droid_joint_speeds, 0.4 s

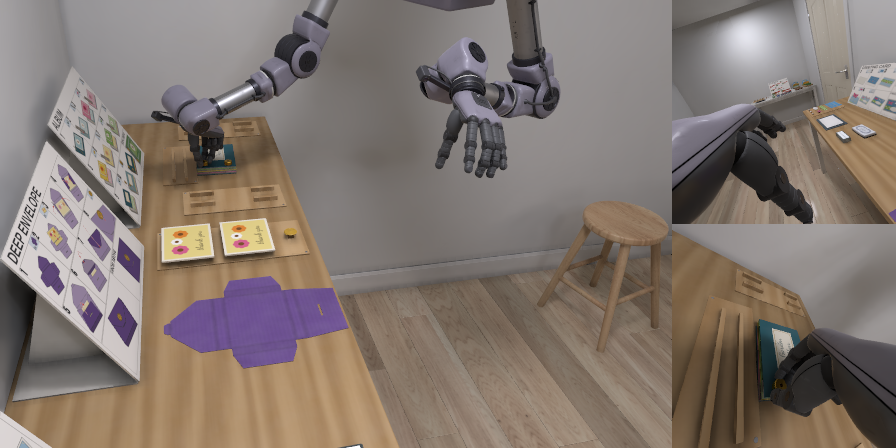R joints 24 4 51 -17 -106 147, 416 -385 40, 0 -1 -100, -86 -52 1, 12, tips 15 31 124, 21 59 125, 5 57 125, -12 43 56, -28 40 51. L joints -27 6 138 -43 -73 78, 329 401 300, 45 18 -87, -30 -89 -34, 96, tips 15 12 123, 26 -105 124, 5 -106 125, -16 -106 122, -40 -102 103. Torso joints 683. Base. Camera 1123 1032 752, -55 -66 -50, -78 63 3

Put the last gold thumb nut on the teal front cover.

[0.01, 0.00, -0.01, 0.01, -0.01, 0.02, 0.86, -0.005, -0.034, 0.009, 0.003, 0.017, 0.005, 0.000, 0.018, 0.007, 0.000, 0.000, 0.000, 0.000, 0.000, 0.000, 0.00, 0.00, 0.00, 0.00, 0.00, 0.00, 0.00, 0.000, 0.000, 0.000, 0.000, 0.000, 0.000, 0.000, 0.000, 0.000, 0.000, 0.000, 0.000, 0.000, 0.000, 0.000, 0.000, 0.000, 0.000, 0.000]
